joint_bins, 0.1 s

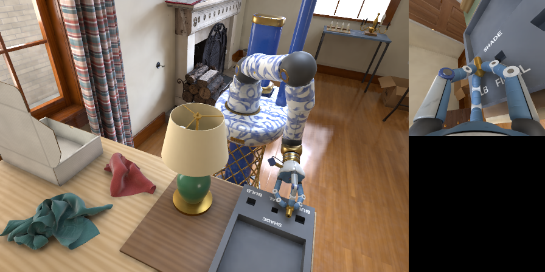R joints -34 63 23 133 -143 93 -10, 433 285 87, 92 19 -34, -33 -9 -94, 15, tips 0 -9 145, 16 9 146, -17 8 145. Torso joints 553. Base. Camera 1039 202 704, -76 -29 -58, -40 91 7

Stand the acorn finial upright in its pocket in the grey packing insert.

128 129 127 127 128 128 128 0 128 126 129 130 129 129 127 129 129 128 128 128 128
